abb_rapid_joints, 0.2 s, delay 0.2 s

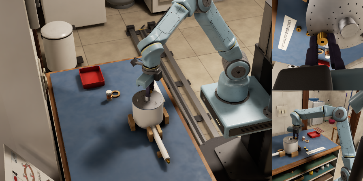R joints 13 26 49 90 -46 86 -119, 520 174 1038, 0 0 -100, 73 68 0, 16. Torso joints 427. Camera 911 1550 2172, -18 -76 -62, -97 26 -3
MoveAbsJ [13.2,26.2,49.3,90.5,-45.9,86.5,-118.6], vmax, fine, tool0;
g_MoveTo 16.4;
Set_torso [426.6];

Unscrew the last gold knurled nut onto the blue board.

MoveAbsJ [18.2,30.1,58.6,89.5,-52.9,89.7,-161.1], vmax, fine, tool0;
g_MoveTo 0.0;
